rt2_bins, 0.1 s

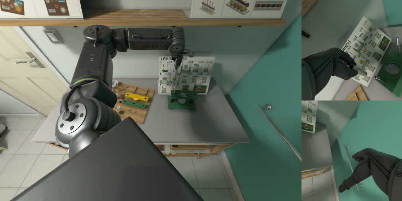R 520 -229 406, 0 0 -100, 100 0 0, 81, tips 13 -10 103, 18 89 104, 3 90 105, -11 90 102, -24 88 86. L 575 345 310, 0 0 -100, -92 -40 1, 11, tips 12 -27 104, 20 -50 105, 6 -51 105, -8 -36 47, -18 -35 43. Base. Head 48 52. Camera 104 56 660, 41 46 -79, 74 -67 0

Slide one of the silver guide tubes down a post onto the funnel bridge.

0 128 128 128 128 128 128 0 128 128 128 128 128 128 128 128 128 128 128 128 128 128 128 138 113 134 129 129 124 255 128 128 128 128 128 128 128 128 128 128 128 128 128 128 128 128 128 128 128 128
